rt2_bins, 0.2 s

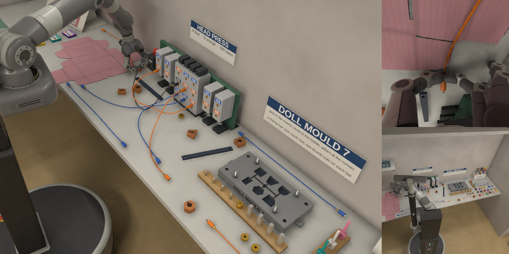R 667 355 6, 19 -17 -97, 97 21 15, 0, tips 0 -15 157, 30 103 172, 0 6 160, -30 103 173. Base. Camera -28 -1224 1107, 42 62 -66, 86 -51 6

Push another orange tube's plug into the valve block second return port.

0 128 128 129 128 128 128 255 128 129 127 128 127 129 128 127 127 128 127 129 128 128 128
